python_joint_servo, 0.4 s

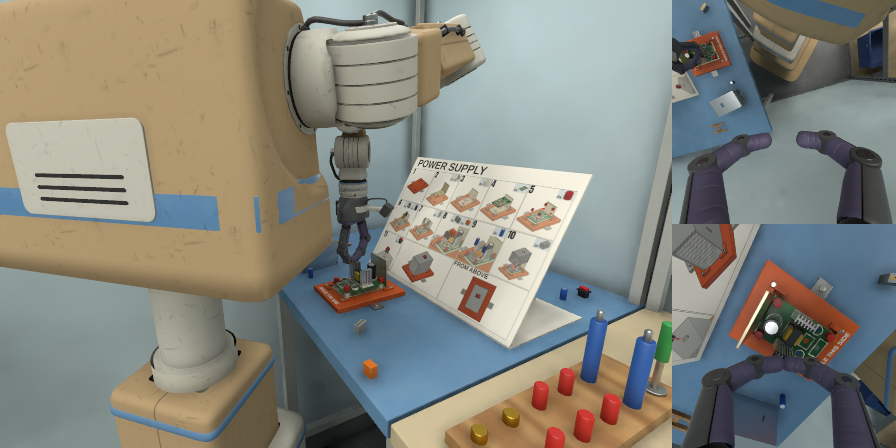R joints 106 19 -120 121 -62 1 23, 307 -177 63, 0 0 -100, -97 26 0, 0, tips 0 -7 130, 0 5 131. L joints 149 17 -94 109 -84 57 123, 264 139 379, 0 0 -100, -51 86 0, 25, tips 0 21 130, 0 -20 130. Torso joints 537. Base. Camera -386 -371 350, 91 31 -27, 31 -95 -3
right.servo_j([1.858, 0.336, -2.090, 2.114, -1.077, 0.011, 0.403])
right.gripper.move(0.000)
right.move_thumb(0.000, -0.007, 0.130)
right.move_index(0.000, 0.005, 0.131)
left.servo_j([2.598, 0.300, -1.647, 1.898, -1.462, 0.988, 2.148])
left.gripper.move(0.025)
left.move_thumb(0.000, 0.021, 0.130)
left.move_index(0.000, -0.020, 0.130)
torso.move(0.537)
base.move(0.000, 0.000, 0.000)

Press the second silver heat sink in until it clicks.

right.servo_j([1.821, 0.332, -2.107, 2.098, -1.067, -0.025, 0.389])
right.move_thumb(0.000, 0.004, 0.122)
right.move_index(0.000, -0.013, 0.117)
left.servo_j([2.598, 0.298, -1.650, 1.894, -1.463, 0.988, 2.144])
left.gripper.move(0.024)
left.move_thumb(0.000, 0.022, 0.130)
left.move_index(0.000, -0.021, 0.131)
